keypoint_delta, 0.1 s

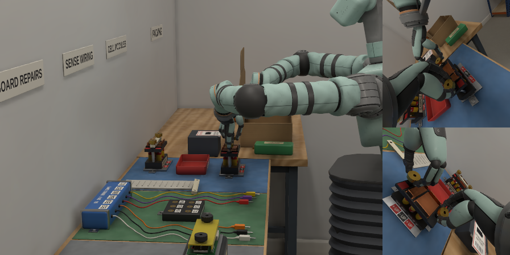R 129 484 2100, 1 100 1, -100 1 0, 17, tips 12 25 104, 20 54 105, 5 55 104. L 112 484 1995, 0 100 -1, -9 -1 -100, 17, tips 13 -26 104, 20 -56 105, 5 -55 104. Base. Camera 588, 0 21 98, 100 2 0

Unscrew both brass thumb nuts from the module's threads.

R500501502482499509516499488t502513496i499496499m500495499 L501499499512501519489500486t502484494i499510498m500506498 B500500500
